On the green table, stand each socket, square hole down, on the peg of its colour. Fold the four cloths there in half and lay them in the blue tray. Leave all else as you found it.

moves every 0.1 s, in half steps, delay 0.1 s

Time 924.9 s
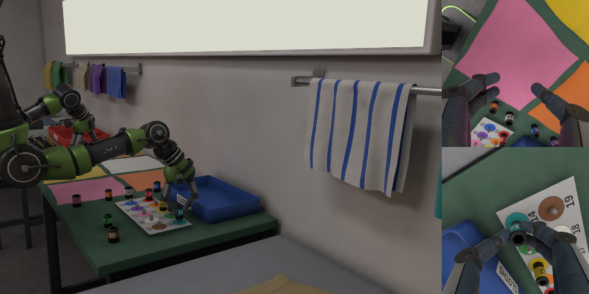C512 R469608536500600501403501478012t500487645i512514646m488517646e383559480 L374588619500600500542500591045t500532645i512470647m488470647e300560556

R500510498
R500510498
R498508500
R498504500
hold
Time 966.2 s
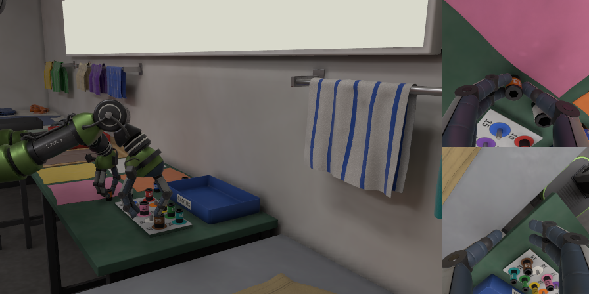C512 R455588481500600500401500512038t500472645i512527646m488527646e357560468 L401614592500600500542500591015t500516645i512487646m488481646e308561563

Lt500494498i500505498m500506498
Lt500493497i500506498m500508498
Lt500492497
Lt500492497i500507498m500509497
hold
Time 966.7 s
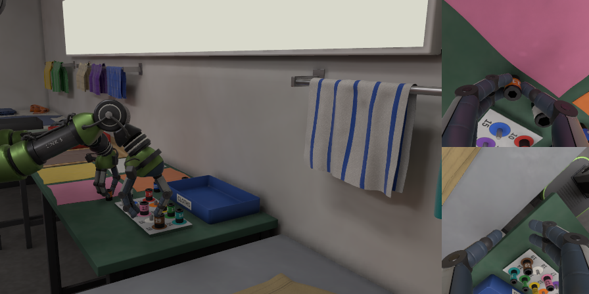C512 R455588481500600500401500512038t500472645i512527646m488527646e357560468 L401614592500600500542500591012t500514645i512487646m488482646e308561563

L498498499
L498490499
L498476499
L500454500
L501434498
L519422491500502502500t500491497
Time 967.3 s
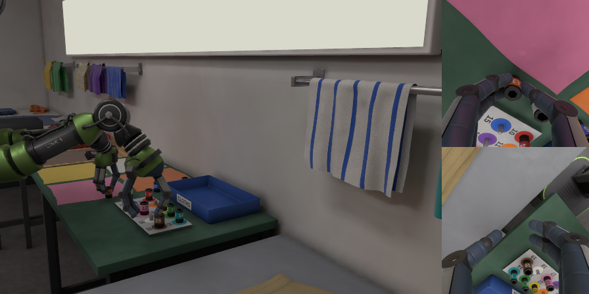C512 R455588481500600500401500512038t500472645i512527646m488527646e357560468 L401610592500600500542500591012t500514645i512488646m488482646e308561563

L537424483500506502500t500490496i500508497m500510497
L565446472500508502500t500488495i500509496m500511496
L584474463500510500500m500512496
L595492459500510500500t500487495
L596498456500512500500
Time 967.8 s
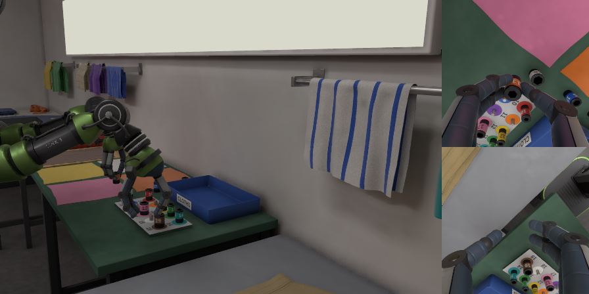C512 R455588481500600500401500512038t500472645i512527646m488527646e357560468 L411597587499600500546500589011t500514644i512488646m488483646e320560564

L596498456500512500500
L596498456500512498500
L597500458500512498500
L593504459500512498500
L575522468
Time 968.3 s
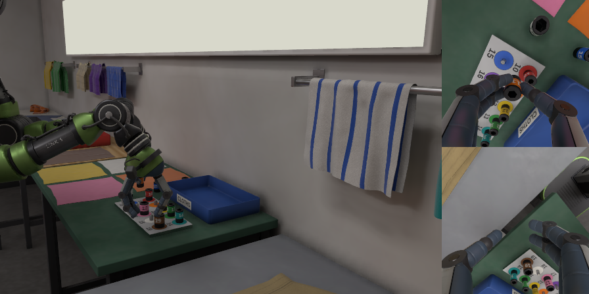C512 R455588481500600500401500512038t500472645i512527646m488527646e357560468 L434597578499600501554500584011t500513645i512488646m488483646e340556563

L550540478500506498500
L522544489
L505534495
L498516499
Lt500488495m500513495
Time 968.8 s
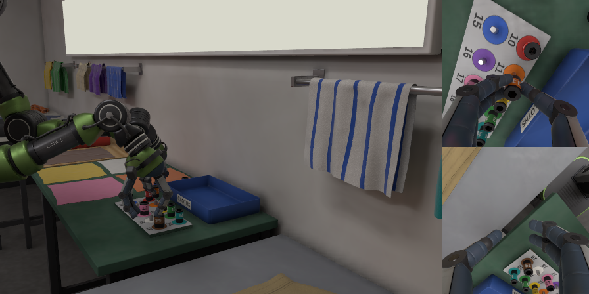C512 R455588481500600500401500512038t500472645i512527646m488527646e357560468 L445604573499600501557500582011t500513645i512488646m488483646e349552562

L498500500
hold
hold
hold
L496502501
L496506501
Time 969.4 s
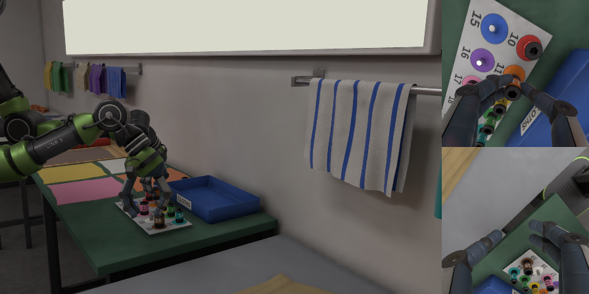C512 R455588481500600500401500512038t500472645i512527646m488527646e357560468 L445606573499600501558500582011t500513645i512488646m488483646e349552562

L497508503
L499508502
L499508502
L498508500
L498508500
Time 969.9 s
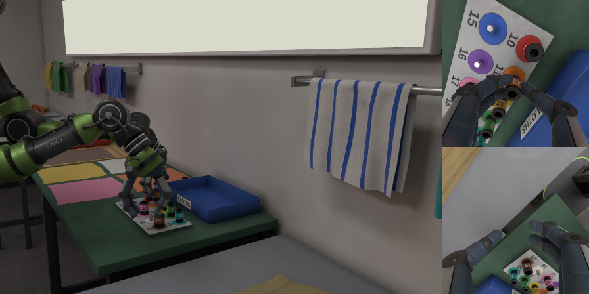C512 R455588481500600500401500512038t500472645i512527646m488527646e357560468 L445608573499600501557500582011t500513645i512488646m488483646e349552562

L498508500
L498510500
L498510500
L498510500
L498508500
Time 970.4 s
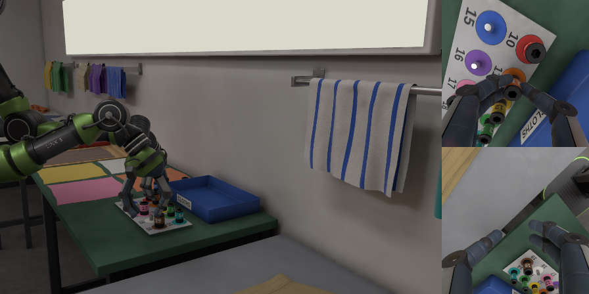C512 R455588481500600500401500512038t500472645i512527646m488527646e357560468 L445610573499600501557500582011t500513645i512488645m488483646e349552562

hold
hold
L498502500t500491496i500506498m500510496
Lt500497499i500502499m500503499
Lt500501500i500499500m500499500
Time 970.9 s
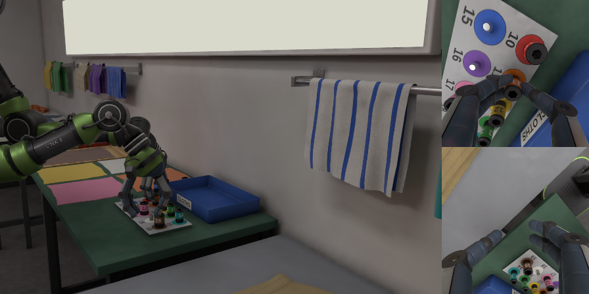C512 R455588481500600500401500512038t500472645i512527646m488527646e357560468 L445611573500600501558500582011t500514645i512488645m488483646e349552562

Lt500502500i500498500m500498500
Lt500503500i500497500m500497500
Lt500504500i500496500m500496500
Lt500510500i500488500m500491500
Li500488501m500494501
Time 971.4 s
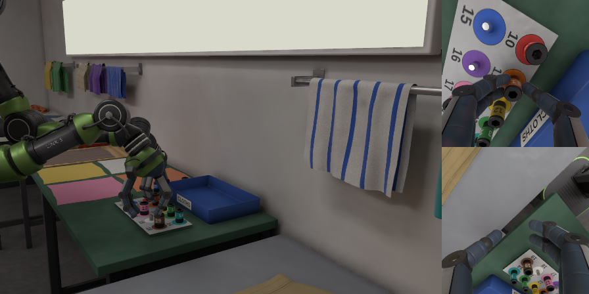C512 R455588481500600500401500512038t500472645i512527646m488527646e357560468 L445611573499600501558500582018t500517645i512485645m488479646e349552562

Lt500506501i500492501m500498501
Li500498501
Lm500501500
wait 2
L496490501t500504500i500496500m500496500
L496480501
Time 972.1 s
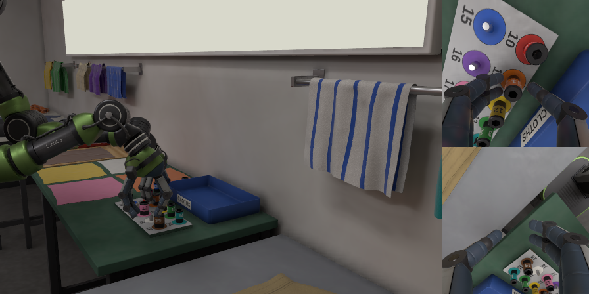C512 R455588481500600500401500512038t500472645i512527646m488527646e357560468 L445611573499600501558500582035t500526646i512475647m488475647e349552562

L496460501
L495444503
L479438517
L460446532498500499500
L442466549
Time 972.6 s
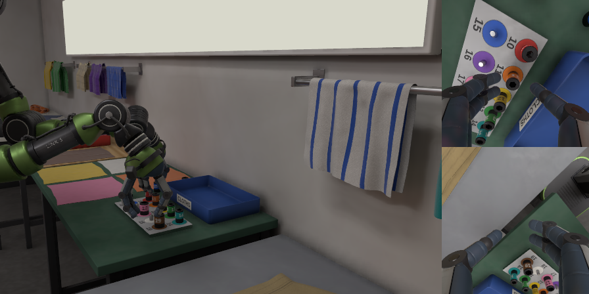C512 R455588481500600500401500512038t500472645i512527646m488527646e357560468 L444602574500600501558500582042t500530646i512471647m488471647e348553562

L432484560
L427496563
L427498565
L429498562
L431500562
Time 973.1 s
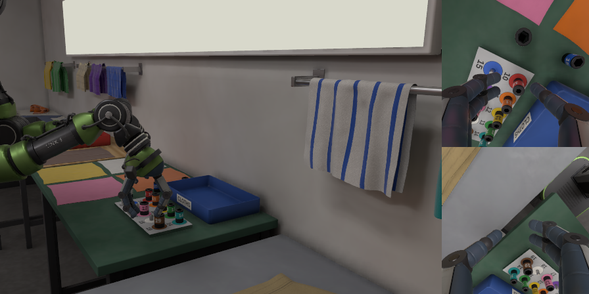C512 R455588481500600500401500512038t500472645i512527646m488527646e357560468 L429598588501600499558500582042t500530646i512471647m488471647e335557565

L437510554
L447518546
L468522528
L484522512
hold
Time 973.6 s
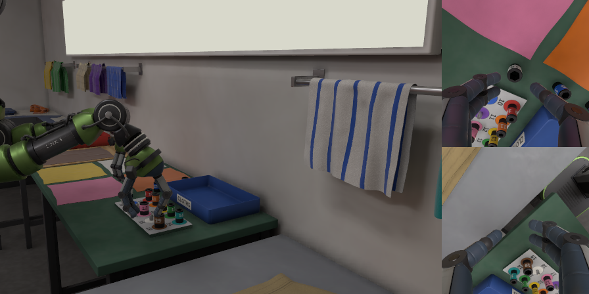C512 R455588481500600500401500512038t500472645i512527646m488527646e357560468 L417601598500600499558500582042t500530646i512471647m488471647e324560566

L498506500
hold
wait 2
L498502499t500497499i500502499m500503499
L498508499t500493498i500505499m500505499
L498516500t500498500i500502500m500502500
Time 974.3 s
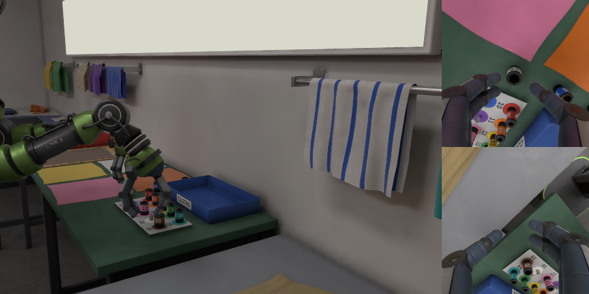C512 R455588481500600500401500512038t500472645i512527646m488527646e357560468 L417603599500600500558500582040t500529645i512472646m488472646e323560566

L498524500502498501500t500501500
L500532500t500503501
L500536500i500499500
L498536500
L498530500
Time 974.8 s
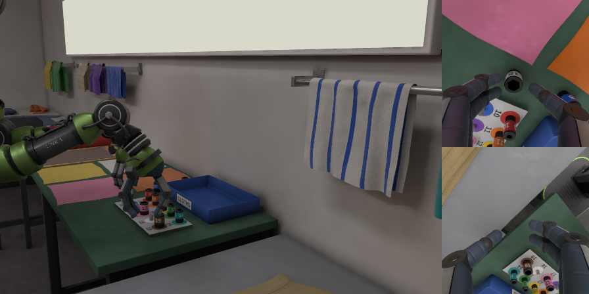C512 R455588481500600500401500512038t500472645i512527646m488527646e357560468 L417610599499600501557500582038t500528646i512473646m488473647e323560566

L498522499
L498514499
L498508499
hold
L498500500
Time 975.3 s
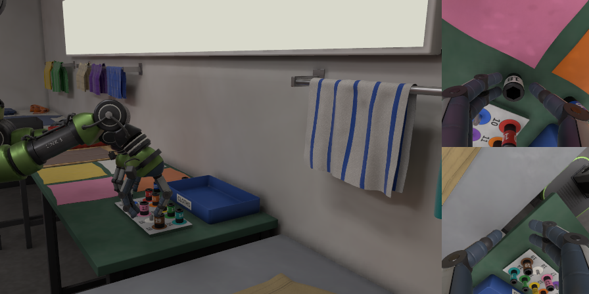C512 R455588481500600500401500512038t500472645i512527646m488527646e357560468 L417614599500600501557500582039t500529646i512473646m488473647e323560566

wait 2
Lt500495500i500505500m500505500
hold
Lt500495500m500505500
Lt500495500i500505500m500505500
Lt500495500m500505500
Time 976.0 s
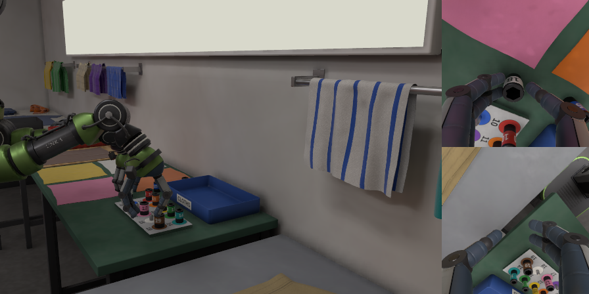C512 R455588481500600500401500512038t500472645i512527646m488527646e357560468 L417614599500600501557500582028t500523646i512477646m488478647e323560566

Lt500495500i500505500m500505500
Lt500495500i500505500m500500499
Lt500500499i500505500m500500499
Lt500497499i500501500m500504499
Lt500491497i500505498m500509498
Lt500488496i500507497m500510498
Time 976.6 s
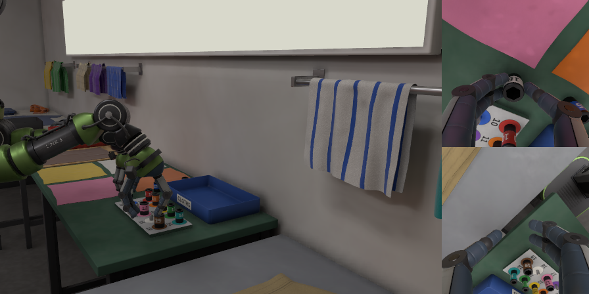C512 R455588481500600500401500512038t500472645i512527646m488527646e357560468 L417614599500600501557500582021t500519645i512482647m488481647e323560566

Li500508497
Lm500509497
hold
hold
L498490500
L498478500t500489496i500509497m500510497
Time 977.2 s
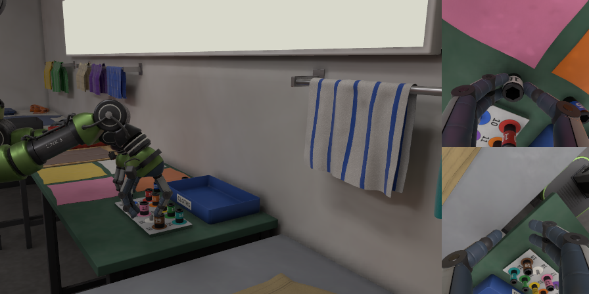C512 R455588481500600500401500512038t500472645i512527646m488527646e357560468 L417614599500600501557500582019t500518645i512482646m488482647e323560566

L498454500500500498500t500488496
L499434496
L506420484t500487495i500510496m500511496
L516420465t500486495i500511496m500512496
L529444442498500500500m500513496
